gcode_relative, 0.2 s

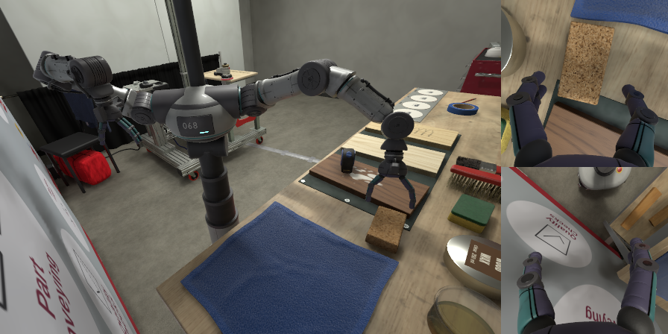R 235 -175 210, 0 0 -100, 0 100 0, 83, tips 0 -50 96, 8 49 97, -8 49 97. L 380 487 73, 44 -9 -89, -49 -86 -15, 77, tips 0 45 96, 8 -43 97, -8 -44 97. Camera 796 189 456, -84 -4 -54, 0 100 -8

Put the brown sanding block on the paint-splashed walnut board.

T2 G91 G1 X9.8 Y-3.0 Z-21.0 A0.4 B0.2 C-0.5 S76.1
